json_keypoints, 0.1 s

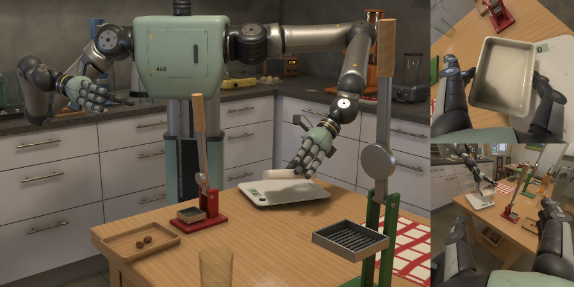R 456 -100 270, 23 95 -21, 96 -18 22, 126, tips 0 -75 145, 23 74 147, 0 74 147, -23 74 147. L 463 378 92, 54 -58 -61, -84 -32 -44, 94, tips 0 60 145, 23 -84 143, 0 -52 147, -23 -78 145. Camera 1693 364 517, -95 -15 -27, -15 99 -1
{"right": {"points": [428.0, -213.7, 295.1, 385.8, -86.4, 253.5, 525.6, -113.2, 286.1], "thumb": [0.0, -75.3, 145.1], "index": [23.0, 73.6, 146.7], "middle": [0.0, 73.6, 146.7], "ring": [-23.0, 73.6, 146.7]}, "left": {"points": [398.6, 447.6, 165.1, 415.1, 359.6, 66.9, 511.2, 395.7, 117.3], "thumb": [0.0, 60.4, 144.9], "index": [23.0, -84.3, 142.9], "middle": [0.0, -51.6, 146.8], "ring": [-23.0, -78.3, 145.0]}}

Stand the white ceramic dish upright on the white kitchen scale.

{"right": {"points": [427.8, -213.8, 295.0, 385.7, -86.4, 253.4, 525.5, -113.3, 286.3]}, "left": {"points": [382.0, 447.9, 167.5, 399.4, 360.2, 73.3, 484.9, 400.5, 104.1], "thumb": [0.0, 29.0, 143.8], "index": [23.0, -89.4, 140.4], "middle": [0.0, -9.1, 139.0], "ring": [-23.0, -78.0, 145.2]}}
